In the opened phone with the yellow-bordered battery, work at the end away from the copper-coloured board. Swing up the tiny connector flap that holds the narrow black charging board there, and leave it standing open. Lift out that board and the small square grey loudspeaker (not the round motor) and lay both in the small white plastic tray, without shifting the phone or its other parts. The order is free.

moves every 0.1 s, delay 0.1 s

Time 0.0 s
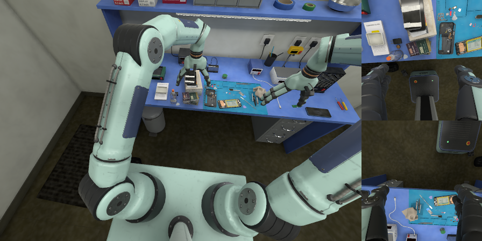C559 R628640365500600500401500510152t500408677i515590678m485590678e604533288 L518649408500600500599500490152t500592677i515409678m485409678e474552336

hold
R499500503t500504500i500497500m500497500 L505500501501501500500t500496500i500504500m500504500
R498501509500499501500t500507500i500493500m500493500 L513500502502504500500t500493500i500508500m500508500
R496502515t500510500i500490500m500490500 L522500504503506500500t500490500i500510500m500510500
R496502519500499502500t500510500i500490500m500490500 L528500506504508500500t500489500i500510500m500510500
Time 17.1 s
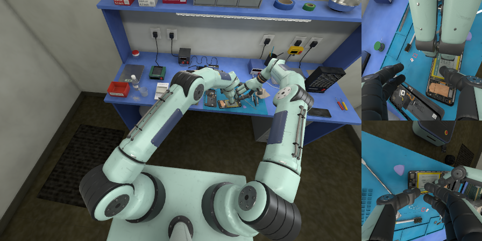C559 R601694417457590496410456491007t500485676i515515678m485515678e606605338 L582693423526587543537532413085t500555677i515447678m485447678e506590340

Rt500499500
R500499500
R502497500
R506495501500500499500 Lt500503499
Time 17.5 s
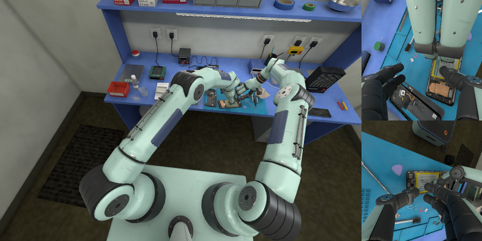C559 R601693416456590496411456491009t500484677i515515678m485515678e606604338 L582693423526587543537532413085t500555677i515447678m485447678e506590340

R511492503500500495500 L500503500
R512492504500500493500
R511493504501500493500
R508497502500500495500
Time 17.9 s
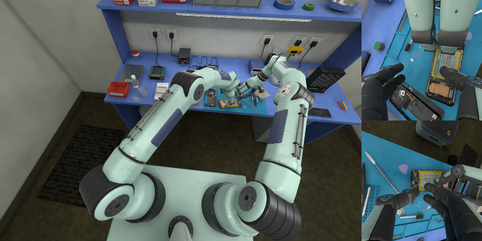C559 R604690418462592496408461491009t500484676i515515678m485515678e605603339 L581693423526587543537532413085t500555676i515447678m485447678e506590340

Lt500502501
R501500501 L500503500
hold
hold
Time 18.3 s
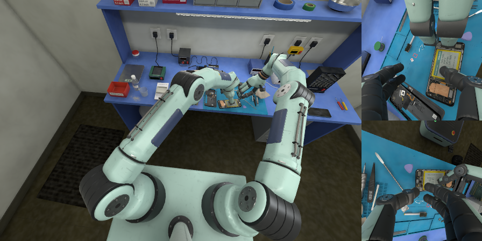C559 R607690418466594496407466491009t500484676i515515678m485515678e605602339 L582693423526587543537532413085t500555676i515447678m485447678e506590340

R502499500500504499500
R504498500500510498500
R507497500500515497500
R508497499499517496500e509478489
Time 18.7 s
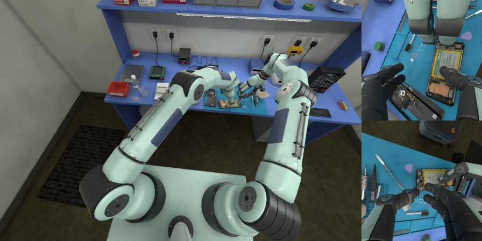C559 R608689418467595499405467500009t500484676i515515678m485515678e606597337 L582693423526587543537532413085t500555677i515447678m485447678e506591340

R509497499499519495500
R509496499499519495500
R508496499499519496500
R507497499499519496500
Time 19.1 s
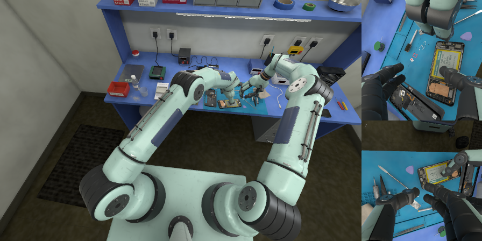C559 R612688418474596506407474526009t500484676i515515678m485515678e609588334 L582693423526587543537532413085t500555677i515447678m485447678e506590340

R506498499499519496500
R505498500499519496500 Lt500502500
R505498499498519497500
R506498499498519498500 Lt500501501
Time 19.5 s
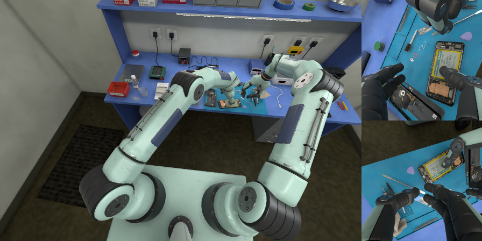C559 R614687418481598510415478548009t500484676i515515678m485515678e608583332 L582693423526587543537532413085t500555677i515447678m485447678e506590340

R505498498498520499500
R504498498498520499500
R505498498497519499500
R504499498497519499500 Lt500502500
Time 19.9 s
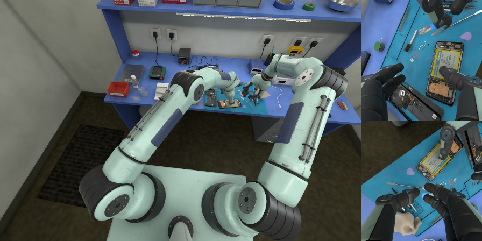C559 R617686417486598512432482571009t500484676i515515678m485515678e605579332 L582693423526587543537532413084t500554677i515447678m485447678e506590340

R504499497497519498500
R504499497498519498500
R503498497498519499500
R504499497498520499500 Lt500502500
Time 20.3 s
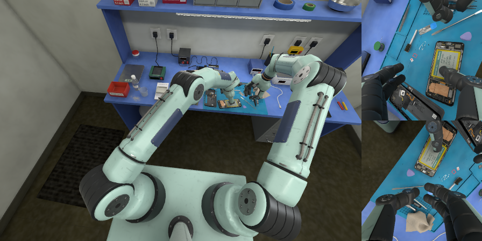C559 R619685416492599511457486589009t500484676i515515678m485515678e602575333 L582693423526587543537532413084t500554677i515447678m485447678e506590340

R503499497498519498500
R502499497497519498500
R502499498497519499500
R502500498498519499500 Lt500502500
